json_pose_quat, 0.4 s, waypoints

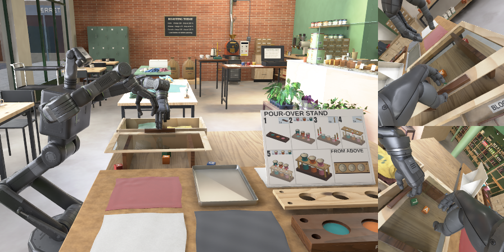R 535 -225 1052, 0 1 -100, 98 21 0, 36, tips 15 21 124, 21 72 125, 4 72 125, -13 73 122, -28 75 109. L 564 -83 952, 0 0 -100, -18 98 0, 26, tips 15 -28 124, 24 -68 125, 6 -69 125, -10 -40 65, -22 -39 59. Base. Camera 899 -1699 1391, -11 96 -26, 99 11 0
{"right": {"position": [0.535, -0.225, 1.052], "rotation": [0.003, -0.628, -0.778, -0.002], "gripper": 0.036, "thumb": [0.015, 0.021, 0.124], "index": [0.021, 0.072, 0.125], "middle": [0.004, 0.072, 0.125], "ring": [-0.013, 0.073, 0.122], "little": [-0.028, 0.075, 0.109]}, "left": {"position": [0.564, -0.083, 0.952], "rotation": [0.001, -0.090, 0.996, 0.001], "gripper": 0.026, "thumb": [0.015, -0.028, 0.124], "index": [0.024, -0.068, 0.125], "middle": [0.006, -0.069, 0.125], "ring": [-0.010, -0.040, 0.065], "little": [-0.022, -0.039, 0.059]}, "base": [0.000, 0.000, 0.000]}

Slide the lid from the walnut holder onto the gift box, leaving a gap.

{"right": {"rotation": [0.003, -0.628, -0.778, -0.001], "index": [0.021, 0.073, 0.125], "middle": [0.004, 0.073, 0.125], "little": [-0.027, 0.075, 0.109]}, "left": {"position": [0.565, -0.083, 0.934], "rotation": [0.000, -0.085, 0.996, 0.001], "gripper": 0.030, "thumb": [0.015, -0.024, 0.124], "index": [0.024, -0.070, 0.125], "middle": [0.006, -0.069, 0.126], "little": [-0.022, -0.039, 0.060]}}
